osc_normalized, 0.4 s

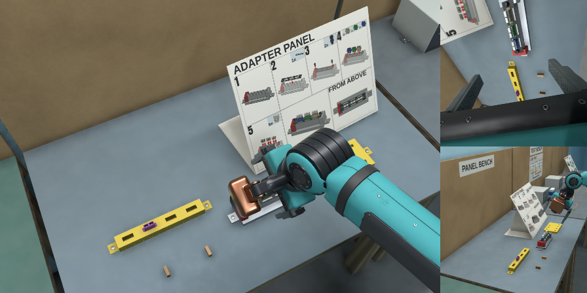R 502 146 194, 38 13 -92, -91 -9 -39, 110. Camera 124 390 965, 54 -20 -82, -34 -94 0

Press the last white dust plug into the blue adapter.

done
